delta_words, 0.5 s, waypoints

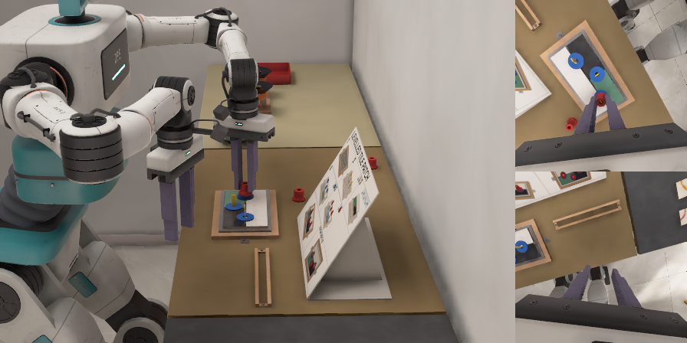R -153 711 1433, 0 100 0, -41 0 -91, 51. L -36 772 1768, 0 100 0, -91 1 42, 21. Base. Camera 822, 0 39 92, 100 1 0

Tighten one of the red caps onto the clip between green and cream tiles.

R right 0 L down 1 cw 18 close 10 B500500500
